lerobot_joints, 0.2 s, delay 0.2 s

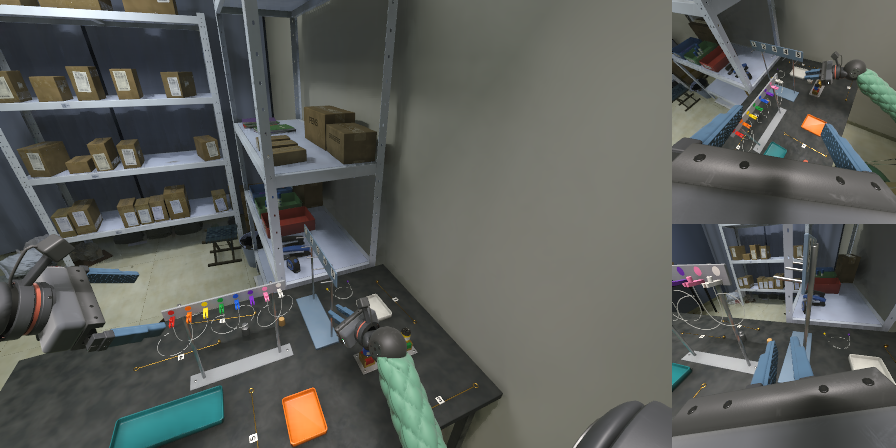R joints -9 3 13 126 31 -46 147, 673 -334 231, 96 14 -26, 19 -97 17, 19. L joints 47 47 -37 139 -109 68 -8, 595 73 522, 38 -72 -58, -92 -26 -29, 110. Torso joints 854. Camera 138 -40 860, 77 -42 -48, -48 -88 0
{"right_j1.pos": -9.2, "right_j2.pos": 3.3, "right_j3.pos": 13.4, "right_j4.pos": 126.4, "right_j5.pos": 30.9, "right_j6.pos": -46.4, "right_j7.pos": 147.1, "right_grip.pos": 17, "left_j1.pos": 47.1, "left_j2.pos": 47.4, "left_j3.pos": -37.4, "left_j4.pos": 138.6, "left_j5.pos": -109.2, "left_j6.pos": 68.4, "left_j7.pos": -7.9, "left_grip.pos": 100, "t1.pos": 853.5}

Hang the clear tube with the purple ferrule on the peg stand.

{"right_j1.pos": 3.2, "right_j2.pos": 4.1, "right_j3.pos": 20.0, "right_j4.pos": 116.0, "right_j5.pos": 18.4, "right_j6.pos": -67.7, "right_j7.pos": 150.8, "right_grip.pos": 17, "left_j1.pos": 47.1, "left_j2.pos": 47.6, "left_j3.pos": -37.3, "left_j4.pos": 138.7, "left_j5.pos": -109.1, "left_j6.pos": 68.3, "left_j7.pos": -7.9, "left_grip.pos": 100, "t1.pos": 853.4}
